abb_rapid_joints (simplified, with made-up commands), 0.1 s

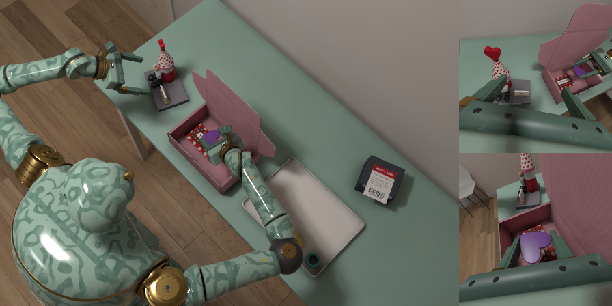R joints 94 36 -93 105 -101 35 -17, 537 23 115, 22 79 -58, 96 -27 0, 57. L joints 45 87 -20 130 -106 54 -7, 507 290 235, 67 -47 -58, -58 -81 -1, 110. Torso joints 230. Base. Camera 122 -410 1439, 29 25 -93, 67 -75 1
T_ROB_R: MoveAbsJ [94.4,35.8,-92.6,105.4,-100.7,34.7,-17.2], v10, fine, tool0;
T_ROB_R: g_MoveTo 56.8;
T_ROB_L: MoveAbsJ [45.0,87.0,-20.4,129.6,-105.7,54.1,-6.6], v10, fine, tool0;
T_ROB_L: g_MoveTo 110.0;
Set_torso [230.1];
Set_base [0.0,0.0,0.0];

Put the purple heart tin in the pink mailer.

T_ROB_R: MoveAbsJ [92.5,28.2,-94.2,98.7,-102.0,32.3,-16.2], v400, fine, tool0;
T_ROB_R: g_MoveTo 54.1;
T_ROB_L: MoveAbsJ [44.9,87.1,-20.4,129.6,-105.7,53.9,-6.6], v10, fine, tool0;
